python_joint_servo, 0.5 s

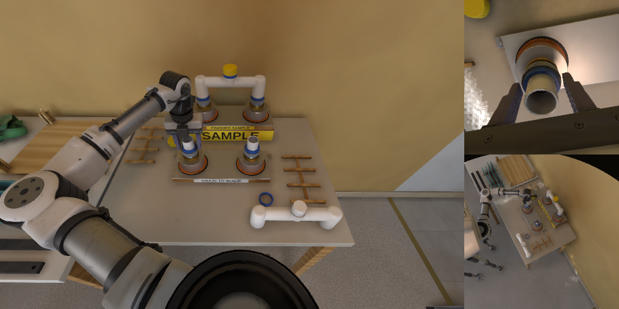R joints -74 90 85 100 -91 -96 144, 707 212 924, 0 0 -100, 16 -99 -1, 60. Torso joints 632. Base. Camera 248 9 1420, 66 8 -75, 11 -99 0
arm.servo_j([-1.298, 1.567, 1.476, 1.753, -1.582, -1.671, 2.521])
arm.gripper.move(0.060)
torso.move(0.632)
base.move(0.000, 0.000, 0.000)

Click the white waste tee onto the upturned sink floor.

arm.servo_j([-1.297, 1.643, 1.392, 1.846, -1.687, -1.728, 2.420])
arm.gripper.move(0.056)
